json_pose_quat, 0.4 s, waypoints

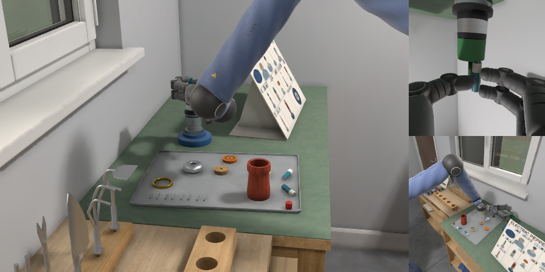R 362 -1122 198, -15 -99 0, 99 -15 0, 7, tips 0 -16 158, 15 13 160, -15 13 159. Base. Camera 1051 273 647, -43 -82 -37, -88 48 -3
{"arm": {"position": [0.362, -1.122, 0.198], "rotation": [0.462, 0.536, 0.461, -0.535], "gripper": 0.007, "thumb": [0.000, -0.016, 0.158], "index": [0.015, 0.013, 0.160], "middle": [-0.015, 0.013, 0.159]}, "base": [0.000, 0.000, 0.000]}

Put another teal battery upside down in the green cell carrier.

{"arm": {"position": [0.361, -1.127, 0.191], "rotation": [0.462, 0.537, 0.462, -0.534], "gripper": 0.000, "thumb": [0.000, -0.011, 0.156], "index": [0.015, 0.009, 0.158], "middle": [-0.015, 0.010, 0.158]}, "base": [0.000, 0.000, -0.001]}
